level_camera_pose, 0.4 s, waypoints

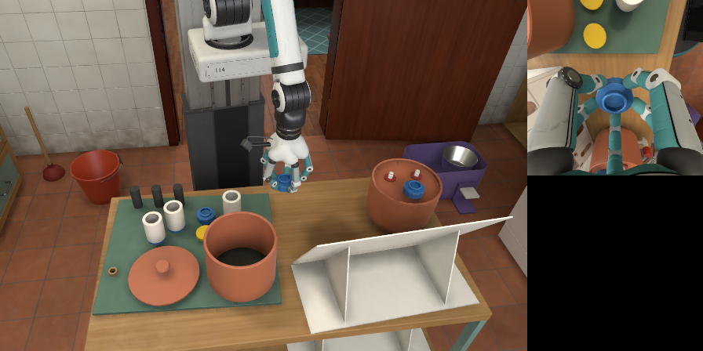R 66 758 818, -1 100 0, 76 1 65, 46, tips 0 -31 146, 29 -10 146, 18 24 146, -18 25 146, -30 -10 146. Base. Camera 922, 1 67 74, 100 -1 0
R516689455499600500576501565046t500500500i500500500m500500500r500500500l500500500 B500500500

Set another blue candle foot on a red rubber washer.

R542687459500600500531500595031t500510496i487505495m493488495r507487494l513506494
